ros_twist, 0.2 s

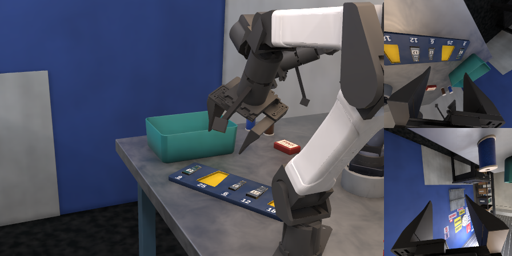R 359 -299 110, 90 10 -43, -15 98 -10, 75. L 251 182 126, 35 -34 -87, 91 -10 41, 75. Camera -82 981 453, 43 -84 -34, -89 -46 2

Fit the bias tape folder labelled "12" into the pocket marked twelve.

finished: true
